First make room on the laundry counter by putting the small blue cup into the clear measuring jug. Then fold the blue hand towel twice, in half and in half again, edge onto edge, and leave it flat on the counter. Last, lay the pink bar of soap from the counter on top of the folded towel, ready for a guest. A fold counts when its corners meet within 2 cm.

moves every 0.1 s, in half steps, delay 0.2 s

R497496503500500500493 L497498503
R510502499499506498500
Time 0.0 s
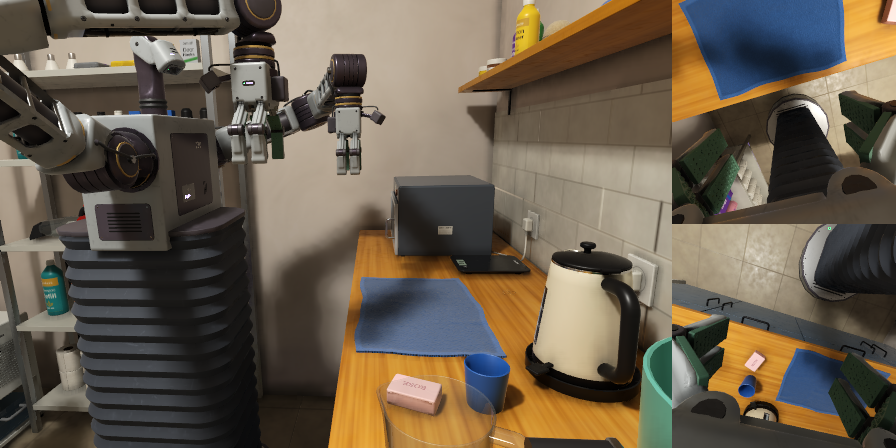C512 R468508419500600501508499600112e382466369 L507520494500600501490501400112e479478590

R530512495499514498482
R550522491499522496500
R565530487500530494485
R574534484499534493500
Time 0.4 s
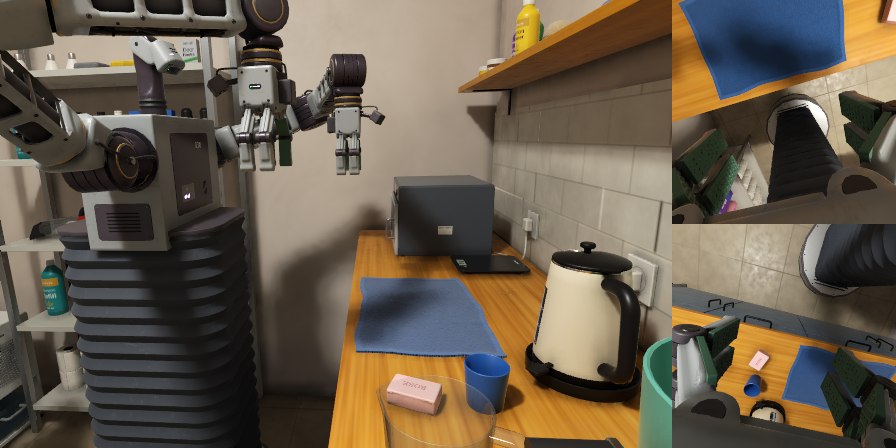C512 R473510418500600500515500599094e384464370 L506520494500600501490501400112e479478590

R576534485499536493485
R575534486499536493500 L497496503
R574534484501536492485
R574534484501536492500
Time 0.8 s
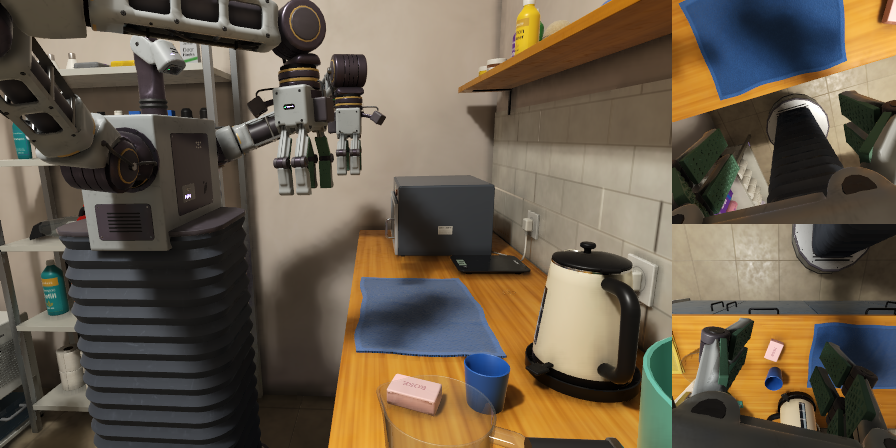C512 R490518415504600499540499592071e392457374 L507520494500600501490501400112e479478590

R575532483501536492485
R576534485501534492500
R576534485501534492485
R576534485502536490500e568512518
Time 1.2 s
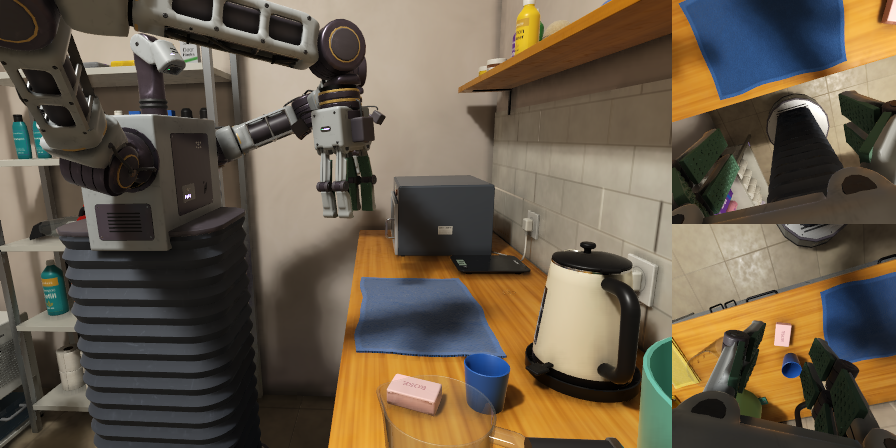C512 R506527411508600498563497578048e405453380 L507520494500600501490501400112e479478590

R576532485502536490485e567528508
R575534483502534490500e566536506
R575534483502536490486e566542506
R575536483502536490500e567538514
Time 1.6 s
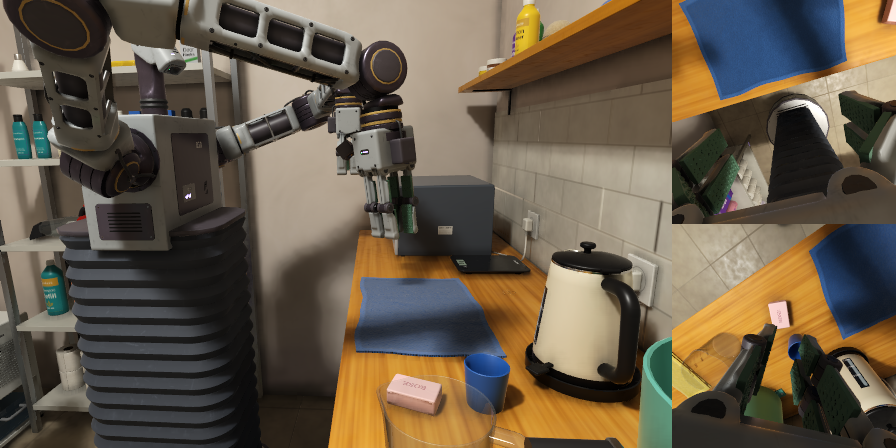C512 R524535407512599497580492559025e418455383 L507520494500600501490501400112e479478590

R575540483502536490490
R574546484503534492500
R569554485505530490494
R559564489503526492500
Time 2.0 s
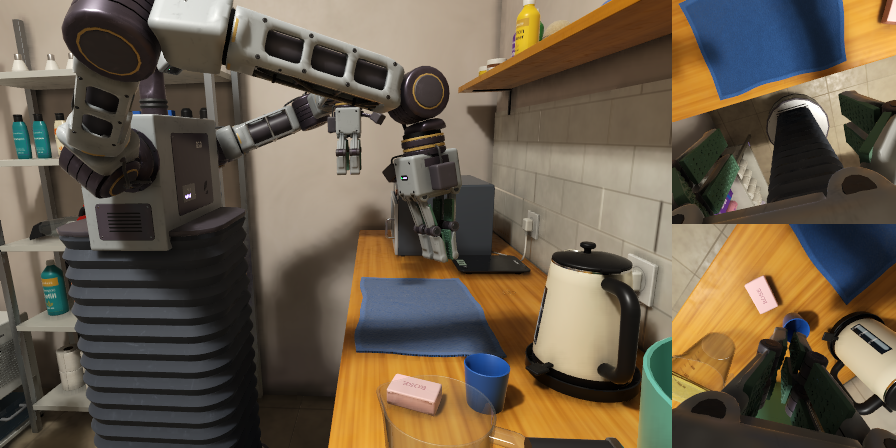C512 R540544403516599495593487536004e432462387 L507520494500600501490501400112e479478590

R542572490502518493500
R526578493500510494500
R513580497
R506570500500502497500
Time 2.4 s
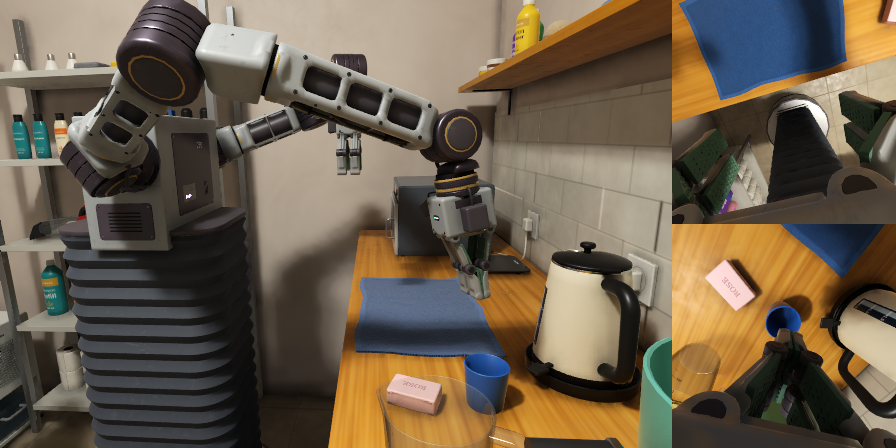C512 R552560400519598495597483519000e444470392 L507520494500600501490501400112e479478590

R501554502
R498530501
R497510503
R497498503
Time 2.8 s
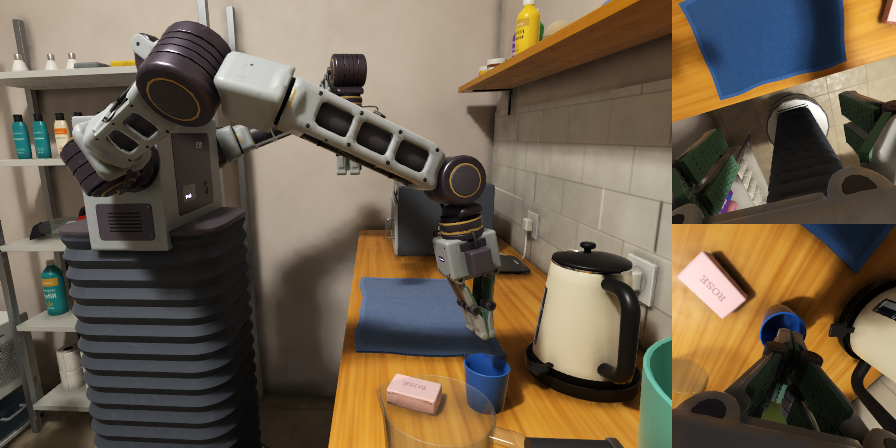C512 R554575400520598495597482518000e449477393 L507520494500600501490501400112e479478590

hold
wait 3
R495492504
hold
hold
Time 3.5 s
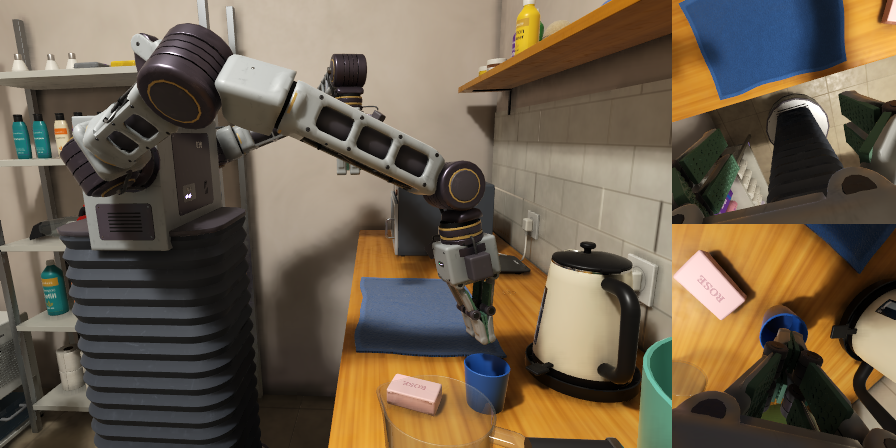C512 R554575399520598495597481518000e449477393 L507520494500600501490501400112e479478590

hold
hold
R503510500
R509524498
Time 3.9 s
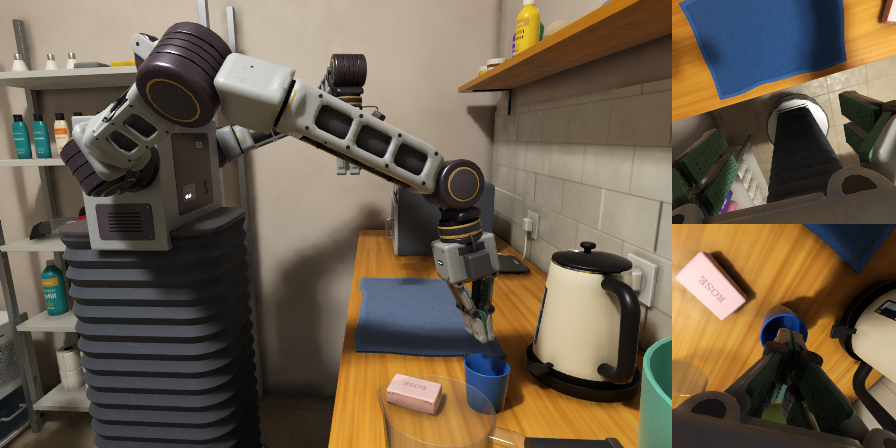C512 R554575400520598495597481518000e449477393 L507520494500600501490501400112e479478590

R510534497
R507528496
R502514499
hold
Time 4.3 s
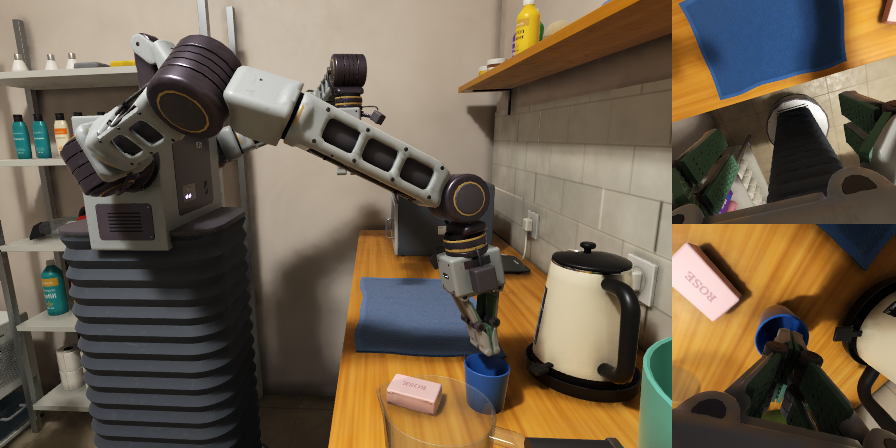C512 R556581399520598495597481518000e452480395 L507520494500600501490501400112e479478590

hold
R496494501
hold
hold
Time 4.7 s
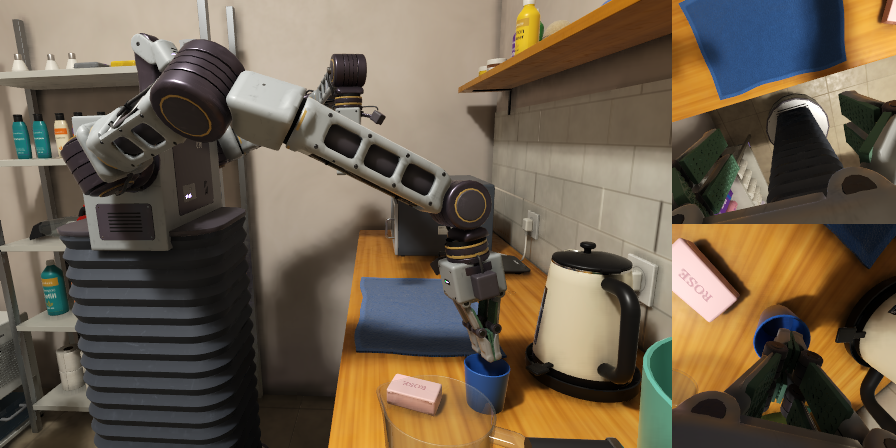C512 R556582399520598495597481518000e452482395 L507520494500600501490501400112e479478590

L498500501
R497494503e507512505 L497504503e502510496
Re504516505 L497510503e502518496
Re503522503 L498518504e502526496
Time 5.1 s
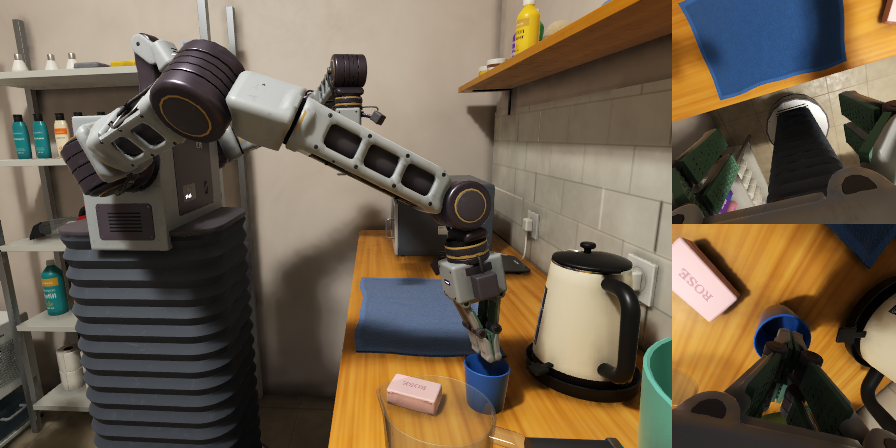C512 R556582398520598495597481518000e452482395 L507520494500600501490501400112e479478590

Re501524504 L498524504e502530496
Re500526503 L497528503e502534496
Re500530503 L497532503e502538496
Re498530504 L497534503e502542496
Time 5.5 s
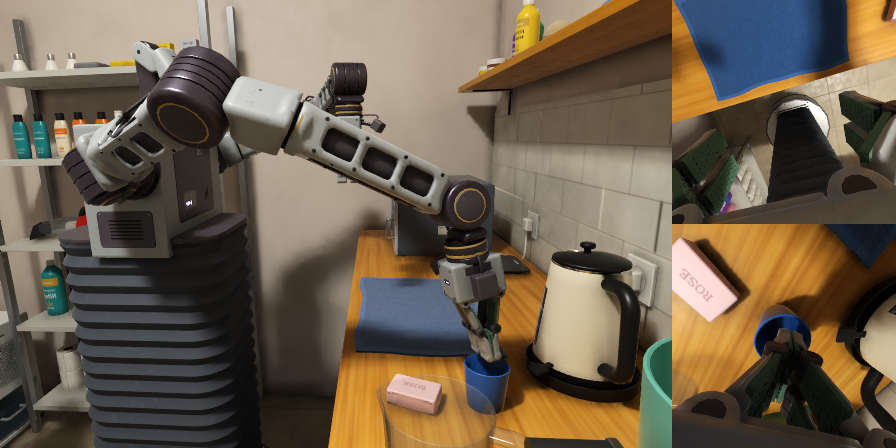C512 R556582398520598495597481518000e451484394 L507525494500600501490501400112e479482590

Re500532506 L497538503e502544496
Re500532506 L497536503e502544496
Re500532506 L497534503e502542496
Re501532504 L497534503e502542496
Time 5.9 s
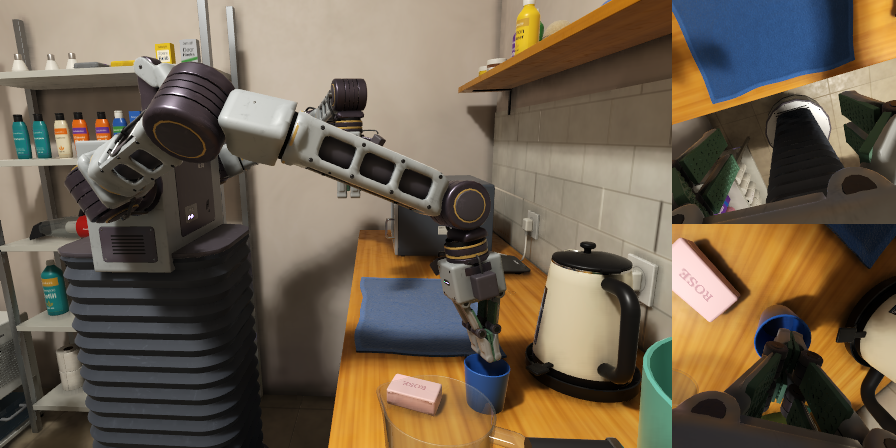C512 R556582398520598495597481518000e449489394 L507534494500600501490501400112e479491590

Re502530506 L498530504e502538496
Re502526506 L500526503e502532496
R497498503e505524506 L498520501e502526496
Re505518506 L497514503e502520496
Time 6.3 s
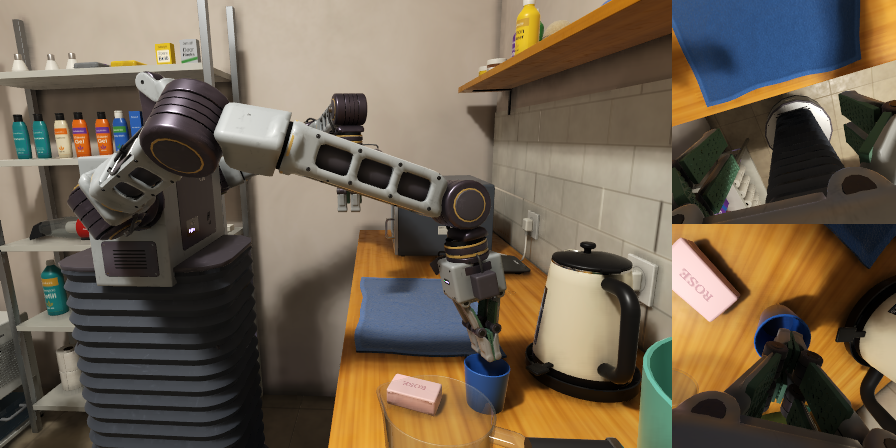C512 R556582398520598494596481518000e447494394 L507542494500600501490501400112e479499590

L497508503
hold
L497498503
hold
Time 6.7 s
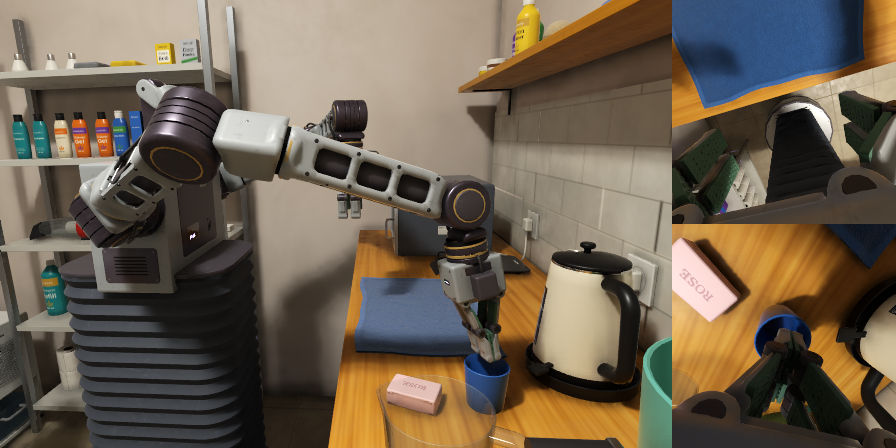C512 R556582398520598494597481518000e447497394 L507545494500600501490501400112e479503590

hold
hold
R501510502499500496500
R503524500498500491500
R500530500498500494500
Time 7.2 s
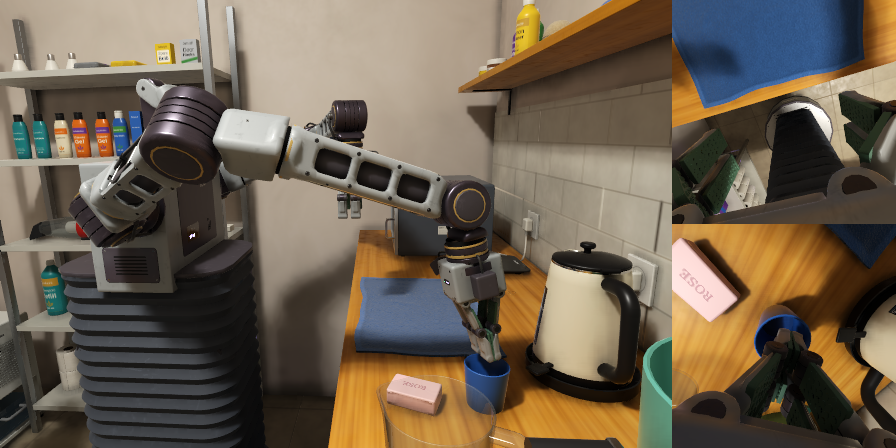C512 R557582398521598494596481518000e447496394 L507545494500600501490501400112e479503590

R498528501
R500526503
R501522502499500498523
R501510502
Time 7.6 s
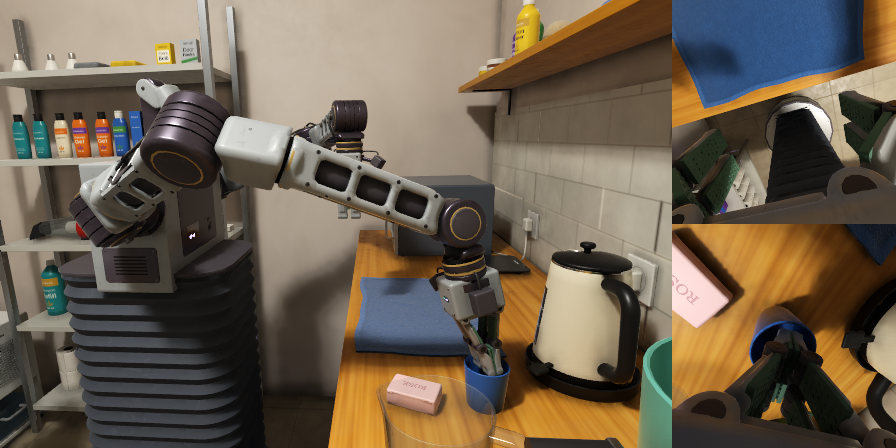C512 R557589398524597493596478518000e447498394 L507545494500600501490501400112e479503590

R497500503500500500500
R496498501
hold
hold
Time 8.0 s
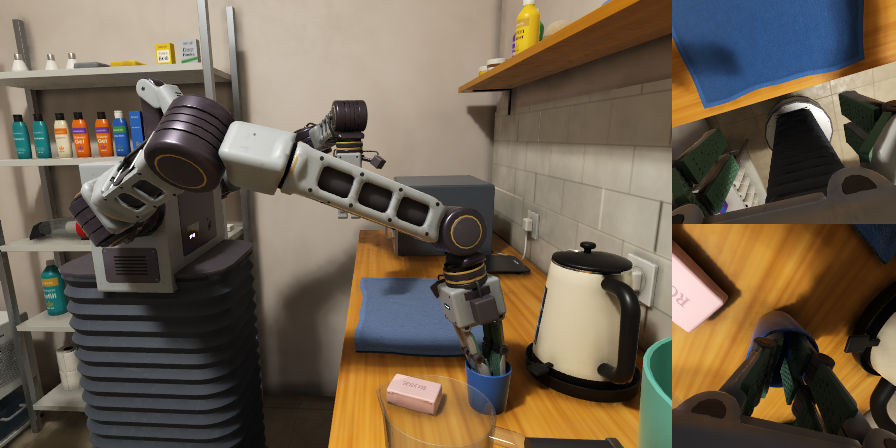C512 R558592398524597493596477518017e448499394 L507545494500600501490501400112e479503590

hold
hold
R492484497
R485462492
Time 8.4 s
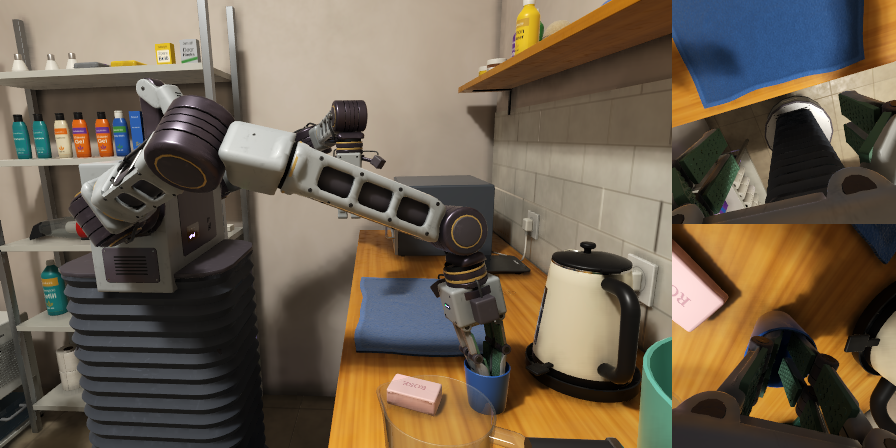C512 R558591398524597493596477518018e448500394 L507545494500600501490501400112e479503590

R480432486500500503500
R474412482501500504500
R475402480501500504500
R473400478501500504500
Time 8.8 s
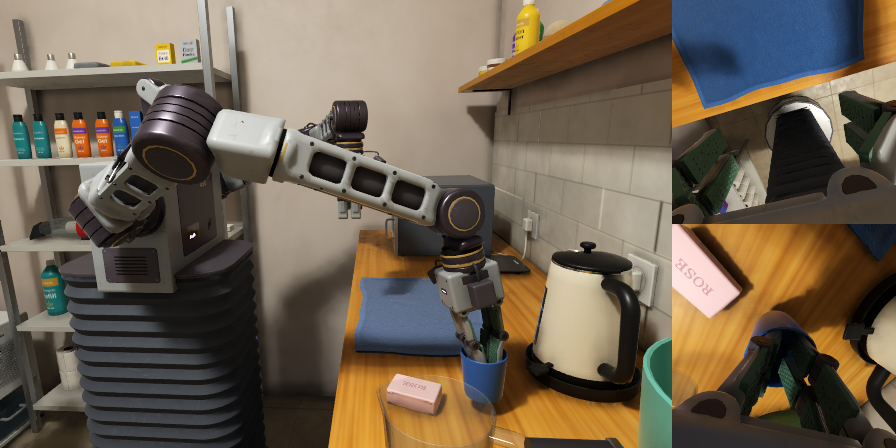C512 R555582395523597493596479519018e445496392 L507545494500600501490501400112e479503590

R469400474501500504500
R467404468502500506500
R461416454502500509500e481494490
R454432440501500510500e481502484
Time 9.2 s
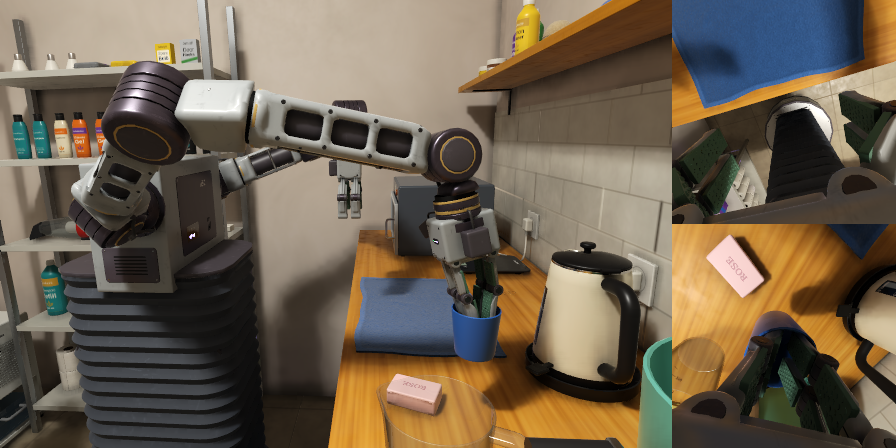C512 R549561390520598495596481519018e438489390 L507545494500600501490501400112e479503590

R447454426501502510500
R445472418502502511500
R444488413502500511500
R445496415502500511500
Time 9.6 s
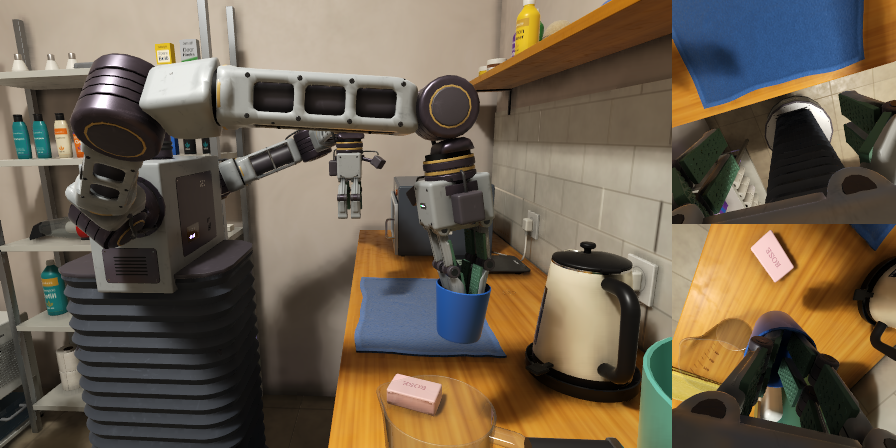C512 R540549375513599496598487518018e431488385 L507545494500600501490501400112e479503590

R445498418502500511500
R450500424501500510500
R459498440501500507500
R470498459501500504500
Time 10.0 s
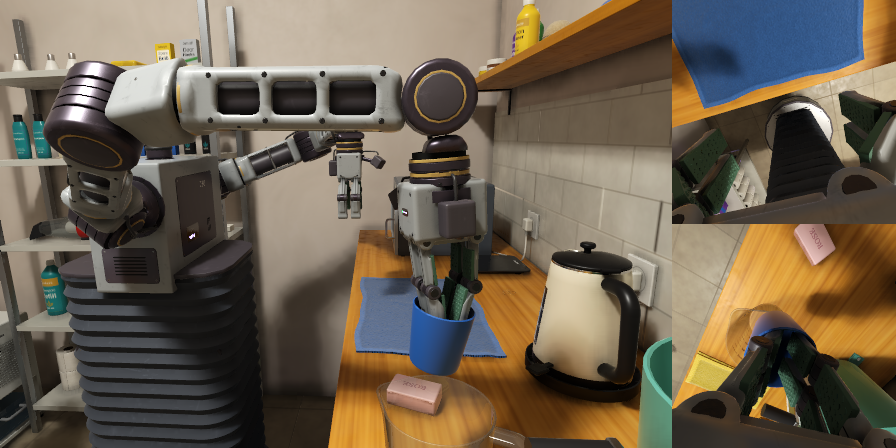C512 R529549356505600498598495518018e426491380 L507545494500600501490501400112e479503590

R483496480500500503500
hold
R498496504
hold
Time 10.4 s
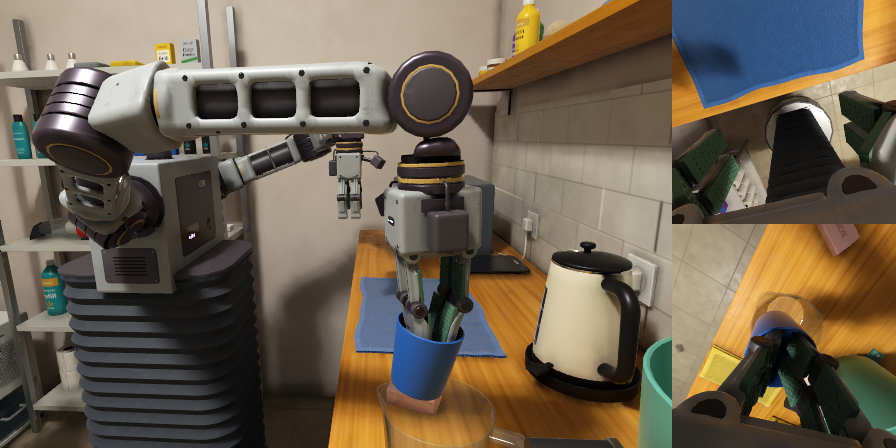C512 R524549348503600499598498518018e424492378 L507545494500600501490501400112e479503591

hold
hold
R507512499
R516530497
R517552498
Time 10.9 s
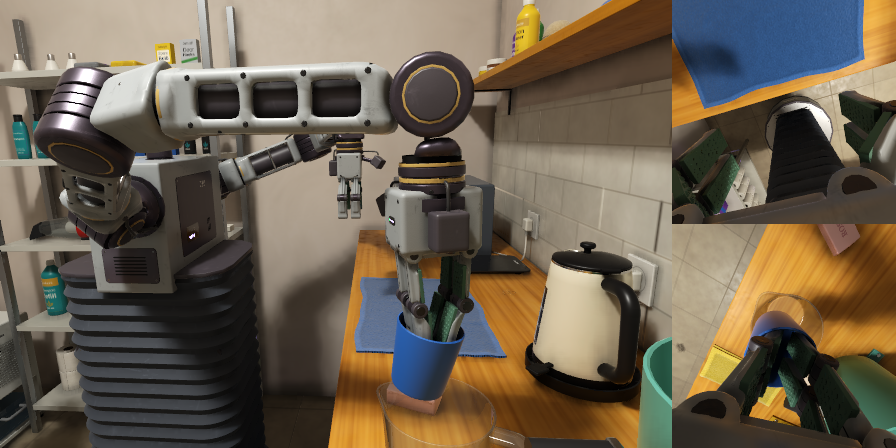C512 R524549348502600499598498518018e424492378 L507545494500600501490501400112e479503591

R510568499
R501578502
R496580501
R496580501
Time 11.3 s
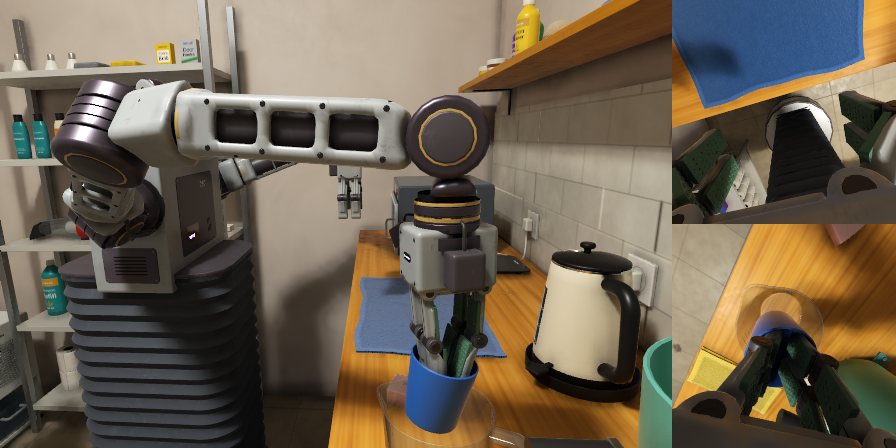C512 R528560347502600499598498518018e429496379 L507545494500600501490501400112e479503591

R497578503
R498568504
R498554504e514530498
R497538503e511526498
